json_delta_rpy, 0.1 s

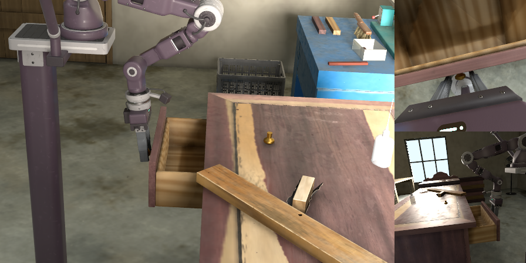R 281 -29 649, 12 1 -99, 0 -100 -1, 50. Camera 450 -1676 1517, -1 90 -43, 100 3 4

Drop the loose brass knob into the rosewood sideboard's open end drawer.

{"arm": {"position": {"x": -0.9, "y": -0.3, "z": 8.1}, "rotation": {"roll": -0.2, "pitch": 2.5, "yaw": 0.0}}}
